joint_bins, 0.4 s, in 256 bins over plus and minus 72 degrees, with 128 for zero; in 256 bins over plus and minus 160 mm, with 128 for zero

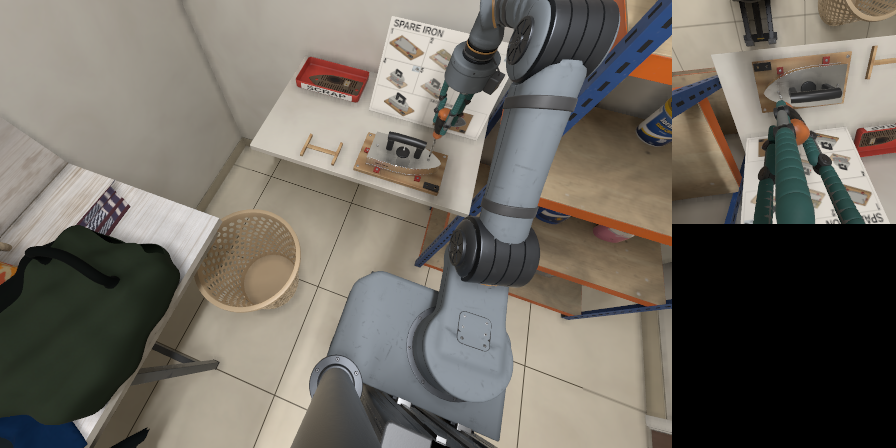R joints -2 -12 38 78 -21 75 136, 634 114 231, 0 -1 -100, -61 79 0, 38. Torso joints 868. Base. Camera -4 190 828, 37 14 -92, 36 -93 0

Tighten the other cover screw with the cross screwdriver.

136 118 129 125 128 131 41 48 128 128 128 128
